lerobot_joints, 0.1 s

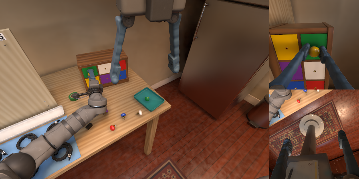R joints 127 33 -81 114 -94 127 -139, 327 -94 1255, 0 0 -100, 5 -100 0, 124. L joints 43 16 -62 81 -25 -71 7, 761 98 950, 99 14 0, 3 -19 98, 24. Camera 99 -18 1430, 70 -16 -70, -22 -98 0
{"right_j1.pos": 127.3, "right_j2.pos": 33.0, "right_j3.pos": -80.9, "right_j4.pos": 114.3, "right_j5.pos": -93.6, "right_j6.pos": 127.1, "right_j7.pos": -139.5, "right_grip.pos": 100, "left_j1.pos": 43.2, "left_j2.pos": 16.3, "left_j3.pos": -62.3, "left_j4.pos": 81.2, "left_j5.pos": -24.6, "left_j6.pos": -71.5, "left_j7.pos": 6.8, "left_grip.pos": 19}

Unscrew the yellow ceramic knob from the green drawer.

{"right_j1.pos": 127.3, "right_j2.pos": 33.0, "right_j3.pos": -80.9, "right_j4.pos": 114.3, "right_j5.pos": -93.6, "right_j6.pos": 127.1, "right_j7.pos": -139.5, "right_grip.pos": 100, "left_j1.pos": 37.9, "left_j2.pos": 13.0, "left_j3.pos": -53.3, "left_j4.pos": 81.0, "left_j5.pos": -31.0, "left_j6.pos": -65.3, "left_j7.pos": 32.4, "left_grip.pos": 15}
